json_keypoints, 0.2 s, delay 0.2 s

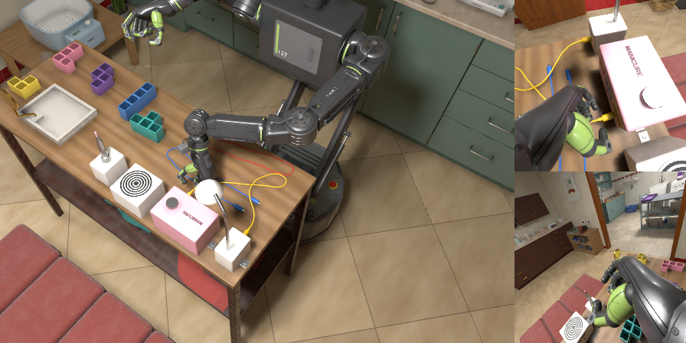R 456 -298 419, 77 23 -60, 32 -95 4, 20, tips 17 21 107, 17 69 107, 7 43 74, -10 40 66, -21 39 60. L 587 -69 59, 48 -36 -80, 4 -90 42, 21, tips 17 -22 107, 17 -73 107, 7 -43 73, -10 -40 63, -21 -39 57. Base. Camera 1119 494 1277, -48 -29 -83, -55 83 3
{"right": {"points": [363.8, -325.4, 490.9, 449.5, -278.7, 418.3, 462.3, -317.0, 420.0], "thumb": [16.6, 20.8, 106.9], "index": [17.0, 69.4, 107.4], "middle": [6.6, 43.2, 74.0], "ring": [-9.9, 40.0, 66.0], "little": [-21.4, 38.6, 59.6]}, "left": {"points": [529.3, -26.4, 155.2, 587.4, -87.8, 67.7, 585.9, -50.4, 50.2], "thumb": [16.6, -21.8, 106.7], "index": [16.6, -72.9, 107.3], "middle": [6.6, -43.3, 72.6], "ring": [-10.3, -40.3, 63.4], "little": [-21.4, -38.9, 57.5]}, "base": [0.0, 0.0, 0.000]}

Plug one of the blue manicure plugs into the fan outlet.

{"right": {"points": [392.7, -287.7, 436.1, 460.1, -225.9, 356.3, 479.8, -257.5, 357.1], "thumb": [16.6, 24.1, 106.5], "index": [17.0, 68.4, 107.4], "middle": [6.6, 43.2, 73.9], "ring": [-9.9, 39.7, 65.8], "little": [-21.2, 38.6, 59.6]}, "left": {"points": [481.4, 13.7, 208.8, 538.8, -46.3, 119.8, 537.5, -9.0, 103.3], "thumb": [16.2, -21.3, 107.2], "index": [17.0, -72.6, 107.4], "middle": [6.6, -43.3, 74.6], "ring": [-10.4, -40.4, 65.3], "little": [-20.8, -38.6, 59.6]}}
